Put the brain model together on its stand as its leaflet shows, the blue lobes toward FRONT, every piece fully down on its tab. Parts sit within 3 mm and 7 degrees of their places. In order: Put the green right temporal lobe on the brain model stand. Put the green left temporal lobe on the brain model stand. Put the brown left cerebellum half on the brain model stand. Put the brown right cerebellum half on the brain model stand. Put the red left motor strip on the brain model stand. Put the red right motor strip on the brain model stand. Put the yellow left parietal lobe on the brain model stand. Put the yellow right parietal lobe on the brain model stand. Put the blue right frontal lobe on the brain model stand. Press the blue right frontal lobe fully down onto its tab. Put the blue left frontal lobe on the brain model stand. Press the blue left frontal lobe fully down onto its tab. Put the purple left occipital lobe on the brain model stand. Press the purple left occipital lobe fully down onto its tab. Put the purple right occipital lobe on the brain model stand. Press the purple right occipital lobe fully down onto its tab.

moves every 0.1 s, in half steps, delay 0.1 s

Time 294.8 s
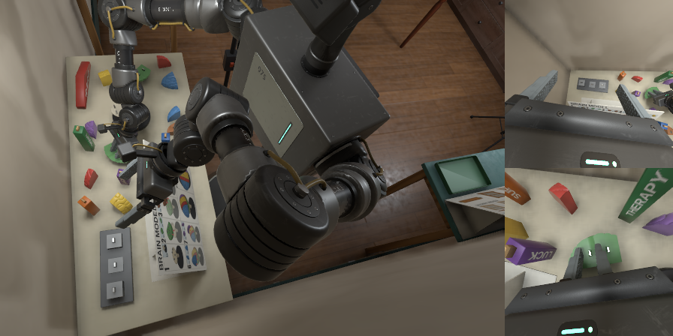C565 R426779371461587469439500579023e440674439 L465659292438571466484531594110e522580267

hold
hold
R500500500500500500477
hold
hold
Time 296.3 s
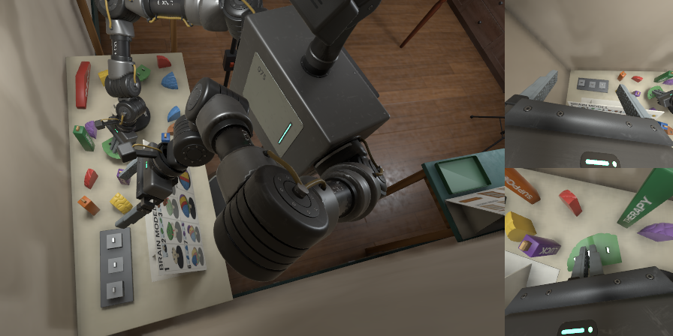C565 R426769372466588467429499570005e438666444 L465659292438571466484531594110e522580267

R510450528507460495500
R511452531505460496500
R513454534505460496500
R514460537504460497500e519470558
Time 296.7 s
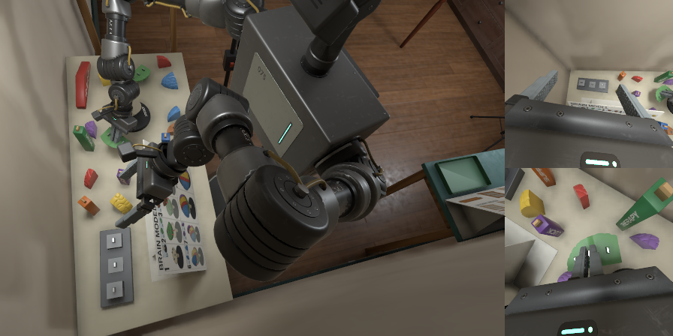C565 R428759378478590463413499549005e438655453 L465659292438571466484531594110e522580267

R514464542502460496500e525480559
R514470546501460498500e524476556
R514476551499460497500
R517484552499460497500
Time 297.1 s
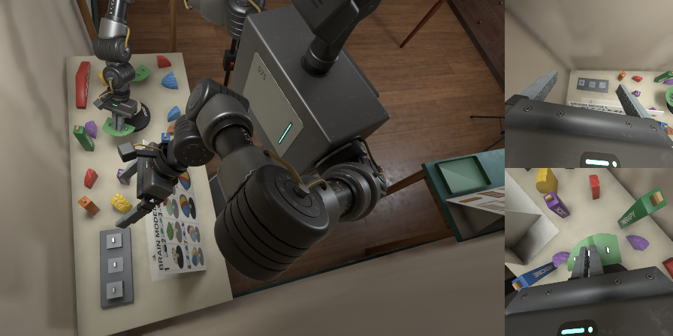C565 R431753386489591460403500526005e442652462 L465659292438571466484531594110e522580267

R516488554499460497500
R516490554496460498500
R516494554496460498500e528496540
R515498556496460500500e529502538
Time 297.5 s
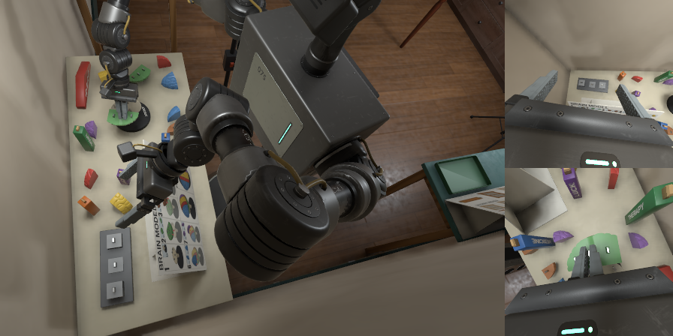C565 R434751398504590457400502494005e449648473 L465659292438571466484531594110e522580267

R517500557494462499500e524498531
R515502556492462498500
R515504553491462500500
R514510546493468501500
